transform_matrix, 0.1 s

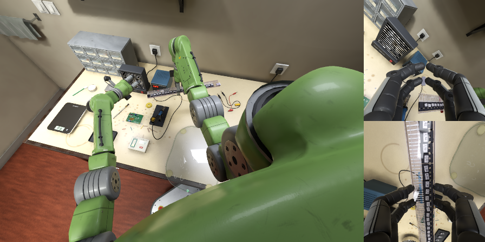R 574 -325 220, 0 0 -100, -93 37 0, 37, tips 17 -27 145, 18 26 145, -18 27 146, -18 -26 146. L 700 -117 277, 61 -68 -40, -26 -65 71, 1, tips 18 10 143, 18 -7 144, -18 -11 146, -18 9 146. Head -32 60. Camera 91 -36 846, 42 -26 -87, -52 -85 0
right matrix: -0.372 -0.928 -0.003 0.574 -0.928 0.372 -0.002 -0.325 0.003 0.002 -1.000 0.220; gripper: 0.037; thumb: 0.017 -0.027 0.145; index: 0.018 0.026 0.145; middle: -0.018 0.027 0.146; ring: -0.018 -0.026 0.146
left matrix: 0.750 -0.260 0.608 0.700 0.330 -0.650 -0.684 -0.117 0.573 0.714 -0.402 0.277; gripper: 0.001; thumb: 0.018 0.010 0.143; index: 0.018 -0.007 0.144; middle: -0.018 -0.011 0.146; ring: -0.018 0.009 0.146
head: -0.552 1.052

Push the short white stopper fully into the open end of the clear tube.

right matrix: -0.372 -0.928 -0.003 0.575 -0.928 0.372 -0.002 -0.325 0.003 0.002 -1.000 0.220; gripper: 0.022; thumb: 0.017 0.010 0.127; index: 0.023 -0.023 0.114; middle: -0.012 -0.022 0.116; ring: -0.012 0.023 0.116
left matrix: 0.767 -0.236 0.596 0.700 0.375 -0.589 -0.716 -0.118 0.520 0.773 -0.363 0.270; gripper: 0.000; thumb: 0.018 -0.024 0.119; index: 0.018 0.036 0.105; middle: -0.018 0.038 0.103; ring: -0.018 -0.040 0.102
